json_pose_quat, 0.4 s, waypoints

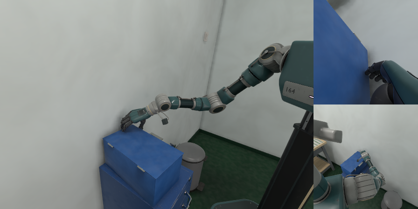R 667 -304 165, 30 -36 -89, 93 32 18, 83, tips 6 -2 124, 21 97 125, 4 96 125, -13 96 122, -28 97 106. Camera 686 416 612, -18 -90 -39, -98 17 6
{"arm": {"position": [0.667, -0.304, 0.165], "rotation": [0.233, 0.580, 0.778, -0.055], "gripper": 0.083, "thumb": [0.006, -0.002, 0.124], "index": [0.021, 0.097, 0.125], "middle": [0.004, 0.096, 0.125], "ring": [-0.013, 0.096, 0.122], "little": [-0.028, 0.097, 0.106]}}

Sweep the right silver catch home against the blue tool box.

{"arm": {"position": [0.664, -0.300, 0.157], "rotation": [0.226, 0.586, 0.776, -0.057], "gripper": 0.081, "thumb": [0.028, -0.002, 0.124], "index": [0.021, 0.092, 0.126]}}
